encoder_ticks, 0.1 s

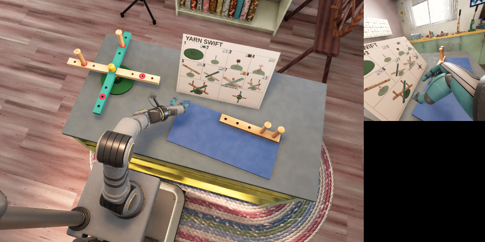R joints 8 17 11 133 63 -49 35, 515 -97 149, 83 -3 -56, -2 -100 2, 21, tips 13 16 104, 13 63 105, 6 36 62. Torso joints 491. Base. Camera 44 -230 1184, 34 10 -94, 27 -96 0
2137,2244,2171,3559,2770,1488,2449,21,13,16,104,13,63,105,6,36,62,491,0,0,2048

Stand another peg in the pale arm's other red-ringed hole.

2204,2257,2113,3546,2708,1531,2478,21,13,16,104,13,63,105,6,37,62,491,0,0,2048
